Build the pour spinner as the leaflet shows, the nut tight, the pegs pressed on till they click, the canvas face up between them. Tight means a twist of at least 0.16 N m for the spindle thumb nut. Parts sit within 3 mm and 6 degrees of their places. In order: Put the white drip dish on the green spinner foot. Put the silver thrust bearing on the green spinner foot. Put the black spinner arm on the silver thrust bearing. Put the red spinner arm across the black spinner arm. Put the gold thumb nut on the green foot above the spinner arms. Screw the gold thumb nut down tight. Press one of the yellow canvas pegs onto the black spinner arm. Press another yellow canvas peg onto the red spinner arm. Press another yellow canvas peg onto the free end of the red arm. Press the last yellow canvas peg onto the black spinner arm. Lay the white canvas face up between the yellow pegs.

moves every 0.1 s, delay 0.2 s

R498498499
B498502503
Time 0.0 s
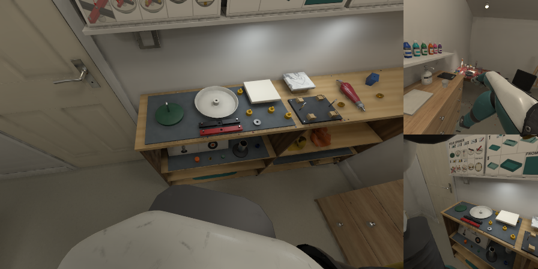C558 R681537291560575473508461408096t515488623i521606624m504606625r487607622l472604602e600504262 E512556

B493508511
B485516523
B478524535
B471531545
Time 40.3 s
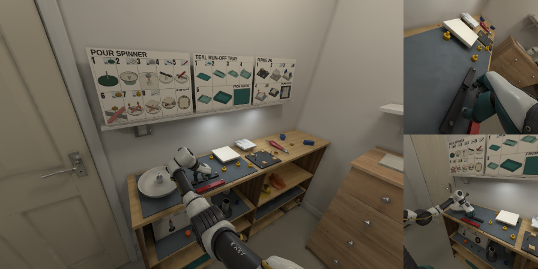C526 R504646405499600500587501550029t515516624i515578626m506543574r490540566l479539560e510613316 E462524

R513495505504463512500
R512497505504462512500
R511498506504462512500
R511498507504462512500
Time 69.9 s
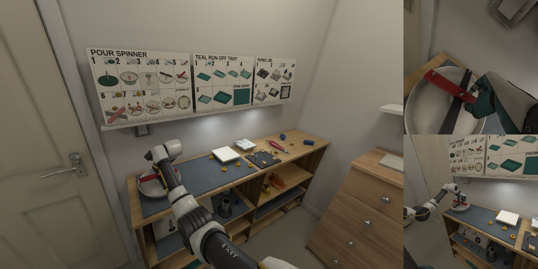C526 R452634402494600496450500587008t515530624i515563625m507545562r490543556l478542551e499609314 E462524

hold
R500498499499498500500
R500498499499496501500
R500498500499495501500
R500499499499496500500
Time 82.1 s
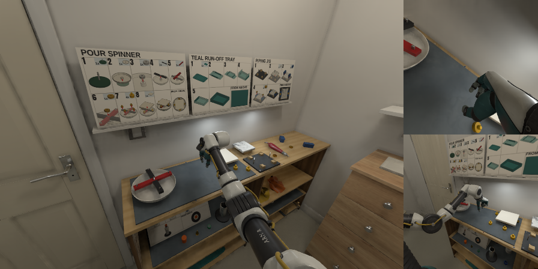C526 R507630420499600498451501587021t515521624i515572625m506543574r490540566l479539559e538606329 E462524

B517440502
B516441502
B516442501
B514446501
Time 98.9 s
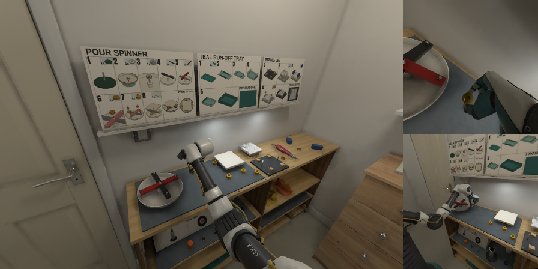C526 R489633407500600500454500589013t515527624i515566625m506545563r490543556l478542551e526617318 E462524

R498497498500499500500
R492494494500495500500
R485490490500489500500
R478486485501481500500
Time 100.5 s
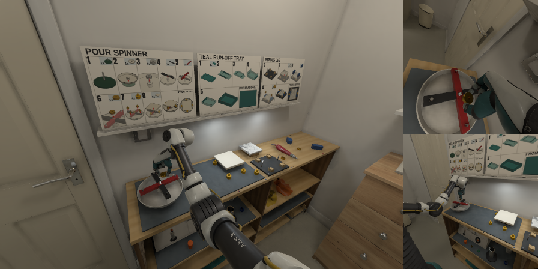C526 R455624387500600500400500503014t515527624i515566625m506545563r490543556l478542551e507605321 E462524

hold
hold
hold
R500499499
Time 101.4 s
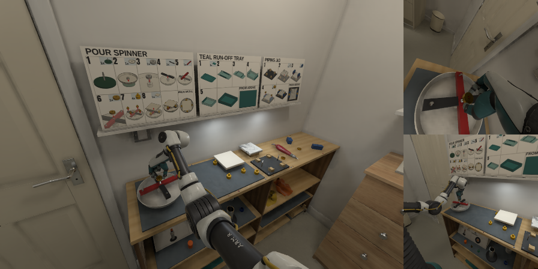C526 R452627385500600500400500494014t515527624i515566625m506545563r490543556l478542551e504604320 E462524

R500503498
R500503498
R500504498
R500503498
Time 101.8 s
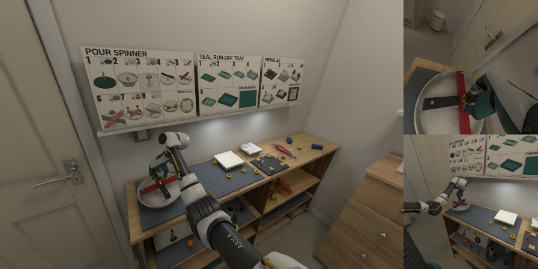C526 R452629385500600500400500494014t515527624i515566625m506545563r490543556l478542551e504605320 E462524

R500502498
hold
R500499499
hold
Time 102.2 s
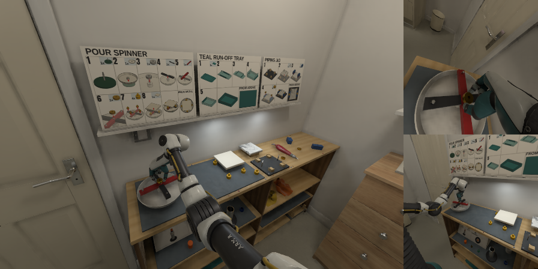C526 R452631385500600500400500494014t515527624i515566625m506545563r490543556l478542551e504606319 E462524

hold
R500497499500502501500
R500497499500507501500t500513497i502487496
R500497499500526500500t501513497
R500498499500545500500
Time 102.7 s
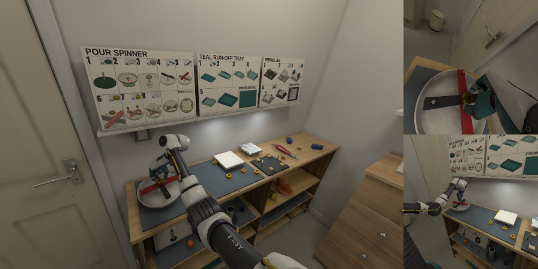C526 R452631385499600500400499497014t515527624i515566625m506545563r490543556l478542551e505607319 E462524

R501498498500557500500
R501498498500559500500
R500498498500559500500
R500498498500560500500
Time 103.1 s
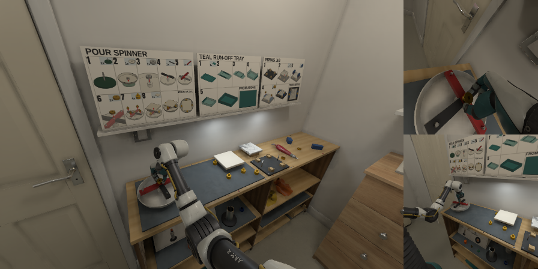C526 R452631385499600500414500551014t515527624i515566625m506545563r490543556l478542551e505616312 E462524

R499498498500560499500
R499498498500560499500
R499498498499560499500
R499498498500560499500
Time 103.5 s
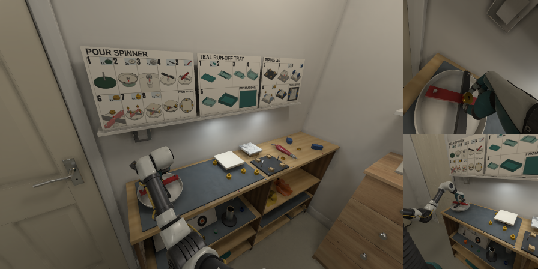C526 R452631385499600499476500597014t514527624i515566625m506545563r490543556l478542551e494620300 E462524

R499498498499558499500
R499497498500555498500
R499497498499548499500
R499497498500538499500
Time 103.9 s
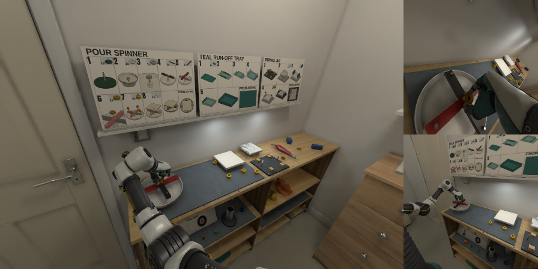C526 R452631385498600500551501586014t514527624i515566625m506545563r490543556l478542551e483611299 E462524

R500497498499524500500
Rt505513497
hold
hold
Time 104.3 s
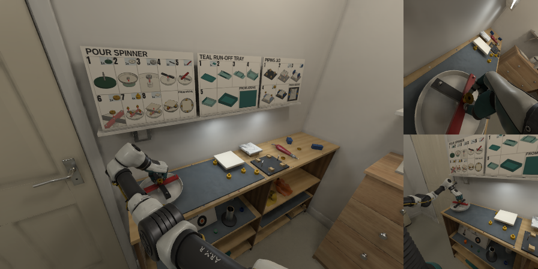C526 R452631385499600500583500556014t513527624i515566625m506545563r490543556l478542551e478597305 E462524

hold
R499498499500494500500t502508498i501492498
R500498500500485500500t500501500i500499500
R499498500500472500500t500498500i500502500
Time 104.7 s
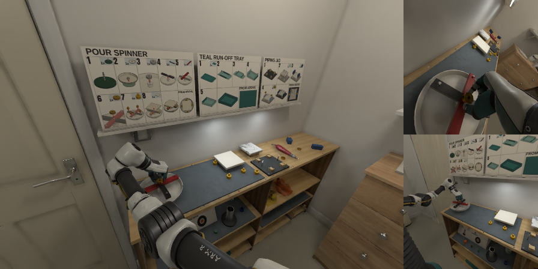C526 R452631385499600500583501555014t515527624i515566625m506545563r490543556l478542551e477596306 E462524

R500498500500460500500t500496500i500504500
R500499499500451500500
R501499498501446500500
R501498498501443500500
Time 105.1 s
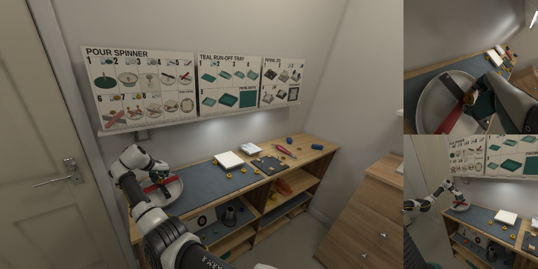C526 R452631385499600499555501584018t515524624i515569625m506545563r490543556l478542551e480605302 E462524

R500498498501442500500m500499505r500498504l500499501
R500498499501442500500m500499506r500499504l501498505
R499499499501442500500m500500506r500498507l500498504
R499499499500442500500m500500503l501498506
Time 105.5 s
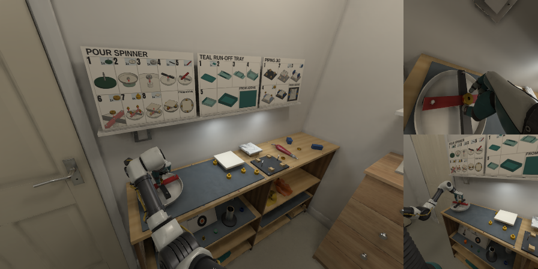C526 R452631385500600499483501599020t515523624i515571625m506545565r490542558l478542551e489618299 E462524

R499498498500442501500m500500502r500499505
R500497498499442501500m500500502r500500502l501499504
R500498498499442501500m500500502r500500502l500500502
R500498499499448501500m500500502
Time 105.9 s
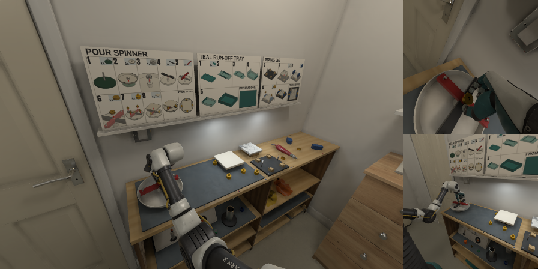C526 R451631385500600500419500559020t515523624i515571625m506544570r490540565l479539558e501619307 E462524

R500498498500459501500m500500502
R500497498500474501500m500500502
R500497497500488500500
Rm500500502
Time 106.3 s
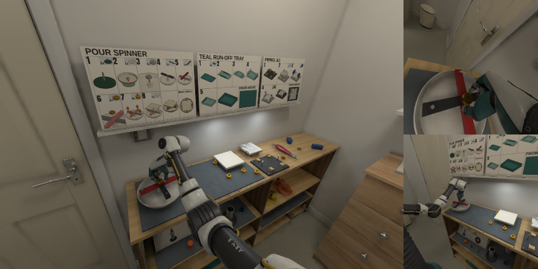C526 R451631385499600500400499500020t515523624i515571625m506544572r490540566l479539559e505608318 E462524

hold
hold
R500499499499502500500t500505500i500495500
R500499499500508500500
R500499499500526499500t500505500i500495500
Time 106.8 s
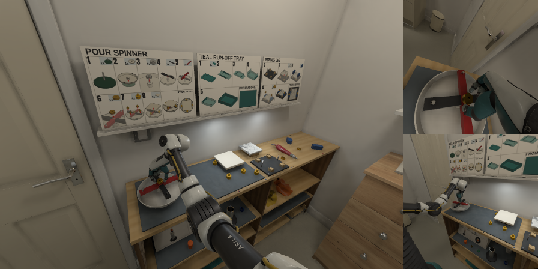C526 R451631385500600500400500494020t515523624i515571625m507544574r490540566l479539559e505606320 E462524

R500499498500544499500t500499500
R500499498500556500500t501505499i501495499
R499499498500559500500t502510498i501491498m500500497r500500497l500500498
R499499498500561500500t502514496i502487496l501500497
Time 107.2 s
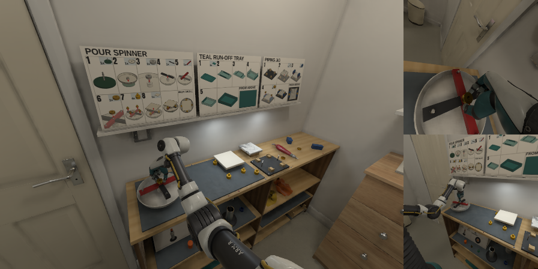C526 R452631385500600499403501524015t514525625i515567626m507544574r490540566l479539559e505612315 E462524

R500498498500560499500m500500497r500500497
R500498498501560499500t503514497i502488497m500500497r500500497l501501497
R499498499501560499500m500500497r500500497
R499498499500560499500m500500497l500500498
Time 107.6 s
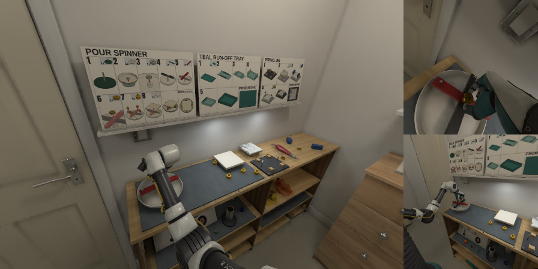C526 R452631385499600499448501586013t514527624i515566625m507544571r490540563l479539557e497620303 E462524

R499498499500560499500m500500497r500500497l500500498
R499498498500558498500
R499498498500556498500t504514497m500500497r500501497l500501498
R499498499500548499500
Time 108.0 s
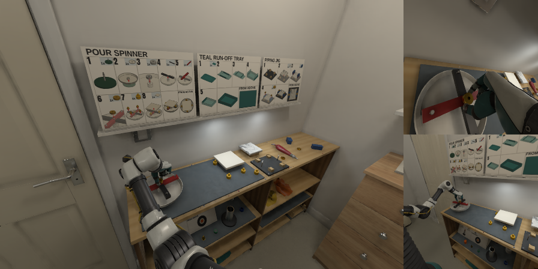C526 R452631385499600499524501597013t514526624i516565625m507544568r490540560l479540554e485614299 E462524

R499498499501538499500m500500497l500501498
R500498499500524499500t505514496m500501498r499501499
hold
R500498499
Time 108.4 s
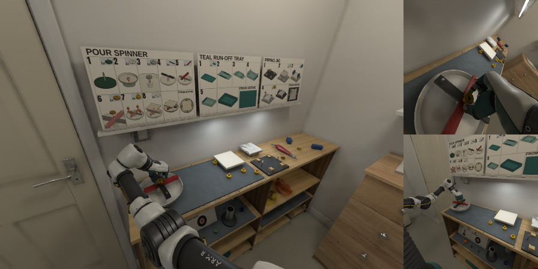C526 R452631385500600500580500559013t513527624i516566625m507544564r490541557l479541552e477596306 E462524

Rr500501499l500501500
hold
R499498499500498500500t503508498i500492498
R499498499500492500500t500501500i500499500r500499500l500499500
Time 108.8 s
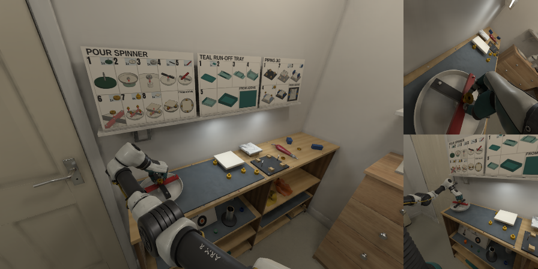C526 R452631385500600499583500555013t514527624i516566626m507545563r490542557l478541551e477595306 E462524

R499498499500482500500t500498500i500502500
R500498499500468501500t500496500i501504500
R500498499500457501500
R501498498500449500500
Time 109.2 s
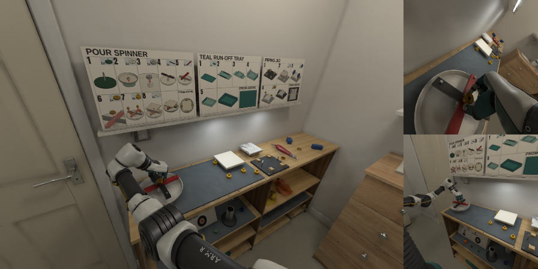C526 R452631385500600499577500563016t514526624i515567626m507545563r490542556l478541551e478599305 E462524

R501498498501445500500i500501500m500499504r500499502l500500502
R500498499501443500500t501500500m500500506r500499506l501499503
R500498499501442500500m500500506r500499505l501498504
R499498499500442500500i499500500m499500506l501499505
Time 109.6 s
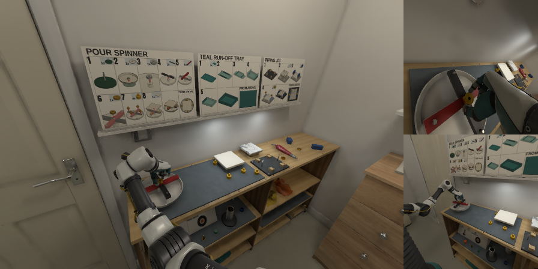C526 R452631385500600499525501597020t514523624i516570626m507545564r490541557l478541551e485614299 E462524

R499498499500442501500m499499505r500500502
R499498499500442501500r500500502l500500503
R500498499500442501500m500500502r500500502
R500498498500442500500r500500502l500500502
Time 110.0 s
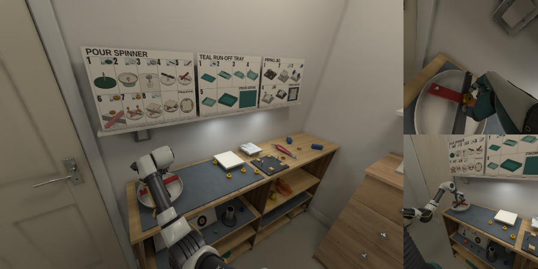C526 R452631385500600500442500582020t514523624i515571626m506544572r490540562l479539557e499619305 E462524

R500498498499443500500m500500501r500500502
R500497498499452501500r500500502
R500497498499463501500
R500498498499478501500
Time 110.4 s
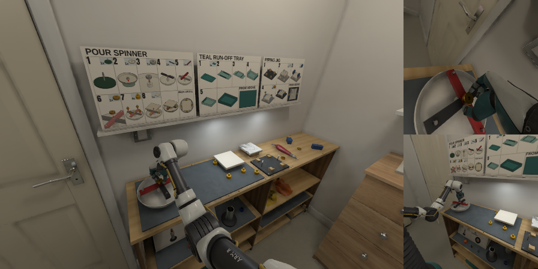C526 R451632385501600501404501528020t515523624i515571626m506544574r490540565l478539559e504613314 E462524

hold
hold
hold
R501498498500503499500t500504500i500494500
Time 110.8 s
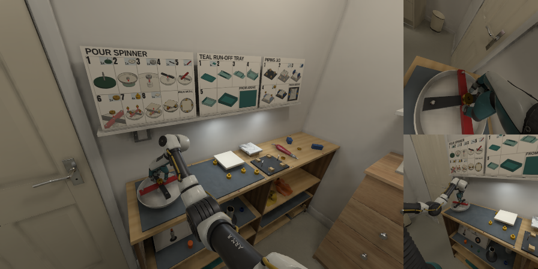C526 R451631385500600500400500493019t515523624i515571626m506543574r490540566l478539560e504605320 E462524

R501497498500508499500
R500498498501526499500t500504500i500494499
R500498498501544500500t500499500i500497499
R500499498500556500500t501504499i501493498
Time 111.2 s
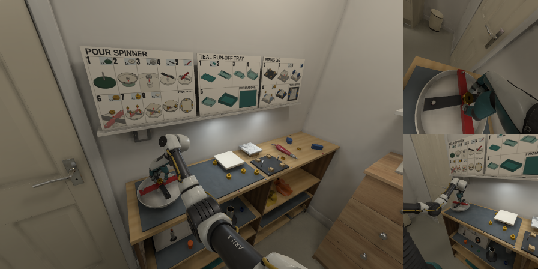C526 R452631385500600499400500498016t515525624i515568626m506543574r490540566l478539560e505606319 E462524

R500498498500560500500t502510498i501489498m500500497r500500497l501500497
R500498499501560500500t502513497i502486496
R501498499501560499500m500500497r500500497
R501498499500560499500i502486496m500500497r500500497l501501498
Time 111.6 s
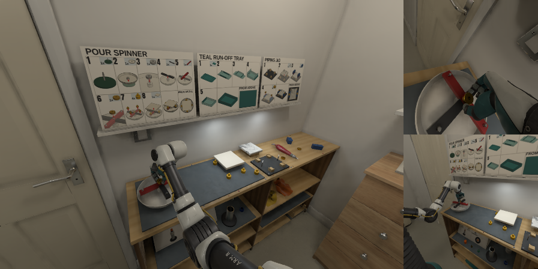C526 R452631385500600499419501559014t514526624i515566625m506544573r490540565l478539559e502618309 E462524

R501498498500561499500m500500497l501501498
R500498498501560499500m500500497r500500497l500500498
R500498498501559499500t501512497m500500497r500500497l500500498
R500498498500557499500
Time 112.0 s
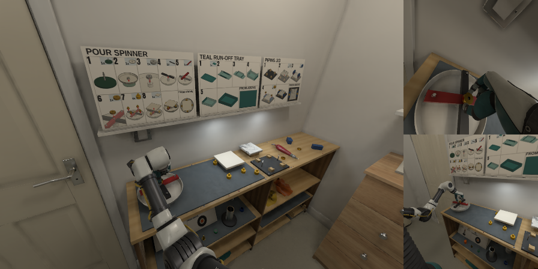C526 R452631385499600499496501600013t515526624i516565625m506544569r490540561l479540555e488617298 E462524

R500498498500556499500m500500497r500501497l500501498
R500498498500548499500
R500498498500538499500
R500498498500523500500m500501498r499501499l500501498
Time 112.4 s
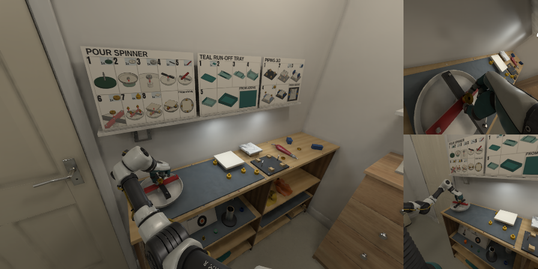C526 R452631385500600500558501581013t514526624i515565625m506544566r490540558l479540553e481607301 E462524

R500498498500511500500t501508498i501490497
Rt501505499i500493498r500502499l500501499
Rm500500501r500501501l500500501
Rt501507499i501492498
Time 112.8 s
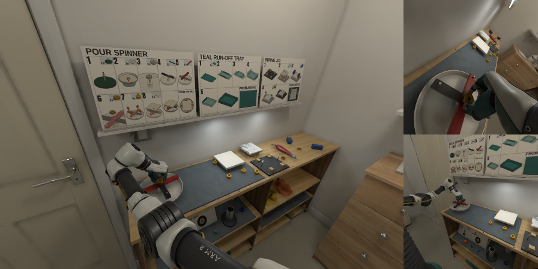C526 R452631385500600500584500555014t514526624i515565625m506545563r490541557l478542551e477595306 E462524

R500498498500497500500t501504499i501495499r500500501
R500497498500491500500t500501500i500499500m500500499r500500499l500500499
R499497498500481501500t500498500i500502500
R499498498500467501500t500497500i500503500
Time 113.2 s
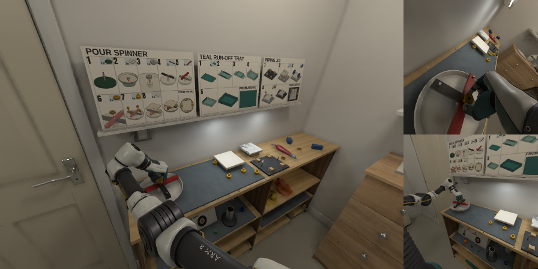C526 R452631385500600500583500555014t514526624i515566625m506544564r490542557l478542552e477595306 E462524

R500498498501456500500
R500499498501448500500t500499500
R500498499501445500500
R500498499500442500500
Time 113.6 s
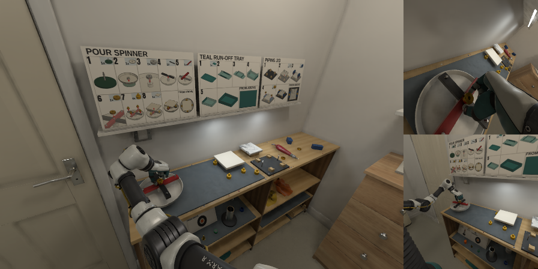C526 R452631385500600499556501583019t515523624i515569626m506544563r490542556l478542551e481607301 E462524

R500498499501442500500
R500498499501441500500i500501500m500500502r500499502l500500501
R500498499500442500500m500500506l501499504
R500498499500441500500m500500507r500499506l501497504
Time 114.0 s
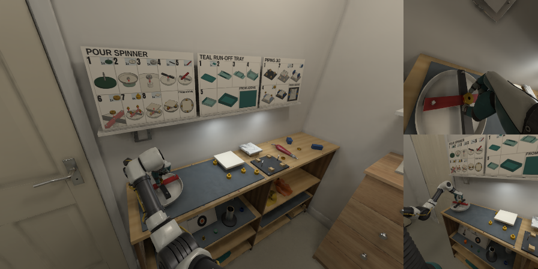C526 R452631385500600500485500599019t515523624i515569625m506544563r490542556l478542551e490618299 E462524

R499498498500442500500i500501500m500500506r500499504l501498505
R499498498500442501500m500501503l500500503
R500498498499443500500m500500502r500500502l500500503
R501498499499452500500m500500502r500500502
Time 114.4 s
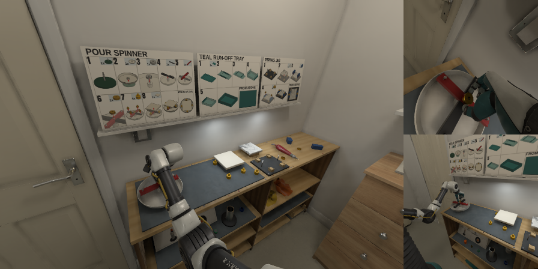C526 R451631385501600501420500561019t515523624i515571626m506544570r490541561l478539555e501618308 E462524

R500497499499464501500r500500502l501499502
R500498498499480501500m500500502r500500502
Rr500500502
Rr500500502l500500501
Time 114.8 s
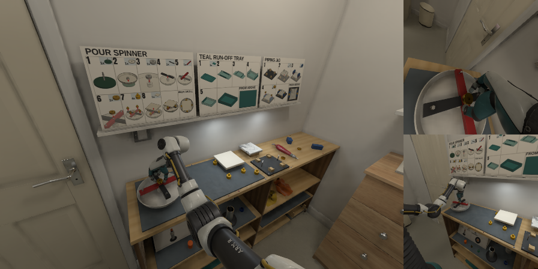C526 R451631385500600501400500501020t515523624i515571626m506544572r490540564l478539558e505608318 E462524

Rm500499501
hold
R500498499500501500500t500504500i500494500m500500501
R500498499500503499500
R500498499500516499500t500504500i500494500
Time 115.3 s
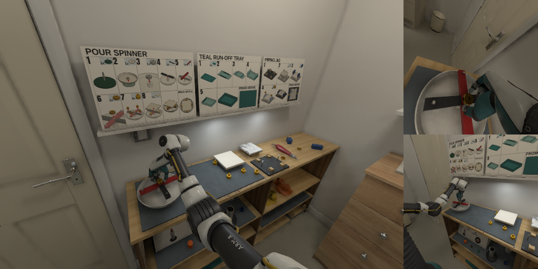C526 R451631385500600500400500493019t515523624i515571626m506543574r490540566l479539560e505606319 E462524

R500499499500536499500t500499500i500498500
R500499498500552500500t501505499i501494498m500500499r500500499l500500499
R500499498500558500500t502510498i501489497m500500497r500500497l501500498
R500498498501560500500t502514497i502487496l501500497
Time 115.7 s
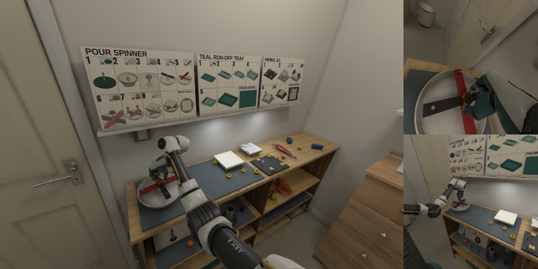C526 R452631385501600500401501515015t514525624i515567626m507544574r490540566l479539560e505610316 E462524

R500498499501560500500t502512497m500500497r500500497
R500498499501560499500t502513497i502487496m500500497r500500497l501500497
R500498499500560499500m500500497r500500497
R500498498500560499500m500500497r500500497l501501498
